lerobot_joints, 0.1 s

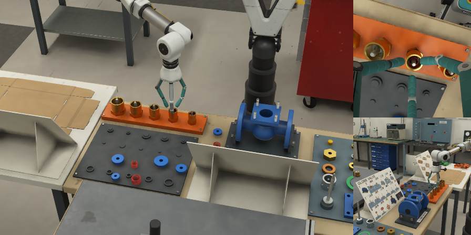R joints 82 78 -102 137 73 -78 -13, 386 -324 85, 0 0 -100, 27 96 0, 32, tips 0 -22 199, 20 11 199, -20 11 199. Torso joints 387. Base. Camera 2001 115 1445, -74 -19 -65, -24 97 -2
{"j1.pos": 81.7, "j2.pos": 78.4, "j3.pos": -101.5, "j4.pos": 137.4, "j5.pos": 72.7, "j6.pos": -77.8, "j7.pos": -13.5, "grip.pos": 18, "thumb_x.pos": 0.0, "thumb_y.pos": -21.9, "thumb_z.pos": 199.1, "index_x.pos": 19.8, "index_y.pos": 11.2, "index_z.pos": 199.4, "middle_x.pos": -19.7, "middle_y.pos": 11.4, "middle_z.pos": 199.4, "t1.pos": 386.9, "forward.pos": 0.0, "left.pos": 0.0, "turn_left.pos": 0.0}

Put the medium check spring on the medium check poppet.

{"j1.pos": 82.7, "j2.pos": 75.5, "j3.pos": -99.8, "j4.pos": 131.2, "j5.pos": 76.0, "j6.pos": -78.3, "j7.pos": -17.3, "grip.pos": 18, "thumb_x.pos": 0.0, "thumb_y.pos": -21.4, "thumb_z.pos": 199.0, "index_x.pos": 19.9, "index_y.pos": 11.4, "index_z.pos": 199.8, "middle_x.pos": -19.9, "middle_y.pos": 11.2, "middle_z.pos": 199.2, "t1.pos": 386.9, "forward.pos": 0.0, "left.pos": -0.1, "turn_left.pos": 0.0}
